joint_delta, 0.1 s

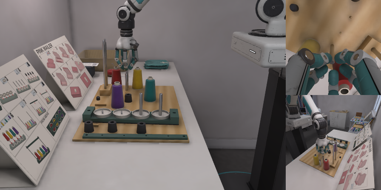R joints 22 48 85 0 47 3, 626 -229 142, 0 0 -100, 90 -43 -1, 20, tips 0 -18 146, 16 -6 147, 11 15 146, -10 15 147, -17 -5 147. Torso joints 729. Base. Camera 562 1058 471, -1 -94 -35, -100 1 1

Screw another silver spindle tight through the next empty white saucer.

R512522478496496418499t500501500i500500500m500500500r500500500l500501500 B500500500
